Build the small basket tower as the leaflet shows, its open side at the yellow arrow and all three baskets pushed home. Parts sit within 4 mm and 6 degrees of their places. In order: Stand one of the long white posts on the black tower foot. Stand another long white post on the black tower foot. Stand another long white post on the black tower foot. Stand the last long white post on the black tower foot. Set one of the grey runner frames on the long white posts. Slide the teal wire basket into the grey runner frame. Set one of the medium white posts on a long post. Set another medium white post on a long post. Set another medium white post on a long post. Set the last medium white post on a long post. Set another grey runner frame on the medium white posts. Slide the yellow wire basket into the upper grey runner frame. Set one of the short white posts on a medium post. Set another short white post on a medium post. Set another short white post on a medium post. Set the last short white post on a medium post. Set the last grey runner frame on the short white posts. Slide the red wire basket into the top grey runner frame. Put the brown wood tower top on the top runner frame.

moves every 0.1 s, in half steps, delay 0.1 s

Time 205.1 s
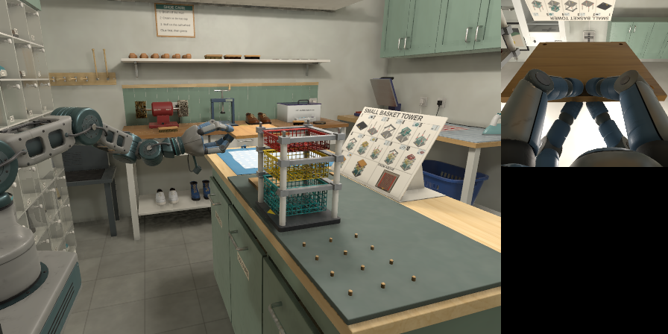C515 R480539528593481530466431563013t500485655i515500656m500516656r484500656e387524462

R522410448
R531426431
R538444420
R542462412e510448433
R542474406
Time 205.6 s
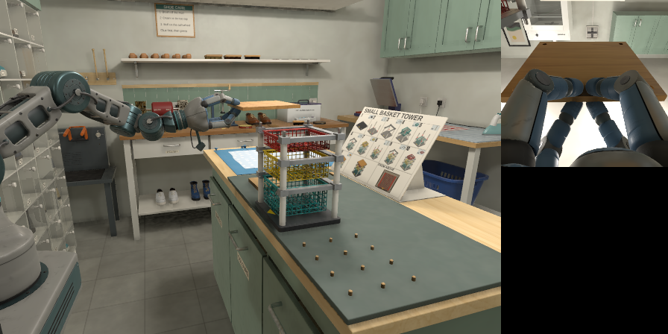C515 R487518513594481530466431563013t500485655i515500656m500516656r484500656e388503449

R542486403500500500500
R545496404
R547504405500498500500
R545510406
R538516414
